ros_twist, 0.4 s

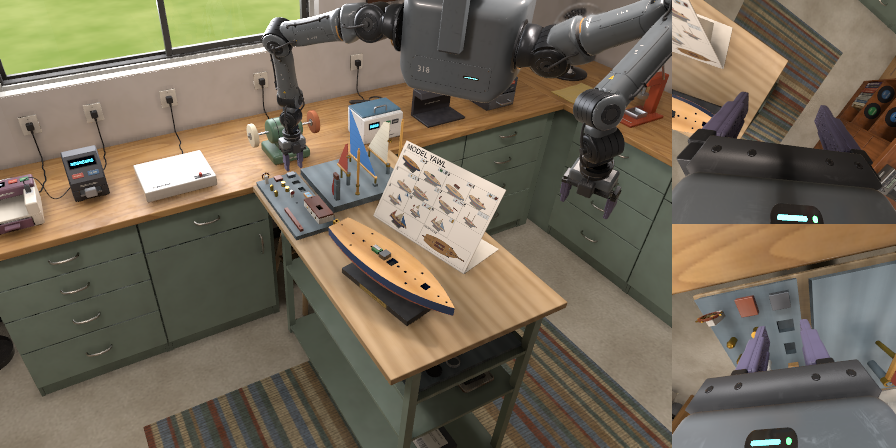R -70 -616 85, 1 1 -100, -82 58 0, 44. L 266 428 459, -34 5 -94, 21 98 -3, 94. Base. Camera 1525 402 1237, -71 -37 -61, -46 89 0

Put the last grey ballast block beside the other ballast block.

right_twist: {linear: {x: -0.036, y: -0.052, z: -0.016}, angular: {x: 0.00, y: 0.00, z: 0.00}}
right_gripper: {position: 0.044}
left_twist: {linear: {x: 0.000, y: 0.000, z: 0.000}, angular: {x: 0.00, y: 0.00, z: 0.00}}
left_gripper: {position: 0.094}
cmd_vel: {linear: {x: 0.000, y: 0.000}, angular: {z: 0.000}}
